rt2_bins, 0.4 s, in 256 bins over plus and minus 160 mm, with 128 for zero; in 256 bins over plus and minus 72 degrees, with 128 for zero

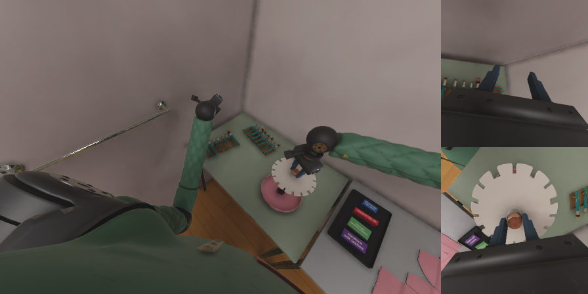R 564 -152 1001, 1 1 -100, 78 63 1, 31. L 776 321 1103, 91 18 -37, 41 -55 73, 60. Base. Camera 133 27 1564, 59 25 -77, 38 -92 0

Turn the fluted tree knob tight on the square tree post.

0 128 128 127 127 128 209 173 128 128 128 128 128 128 116 128 128 128
